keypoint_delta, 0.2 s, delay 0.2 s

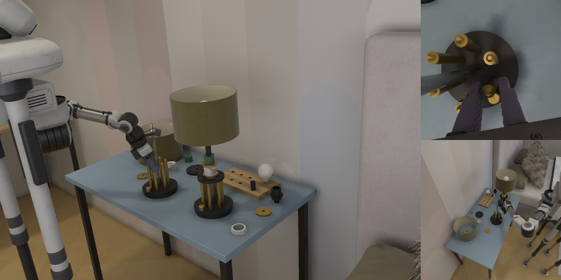R -290 680 1534, 29 94 16, 48 0 -88, 21. Base. Camera 802, -3 35 94, 100 8 0

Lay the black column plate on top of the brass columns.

R478466497513491516513493515 B500500500
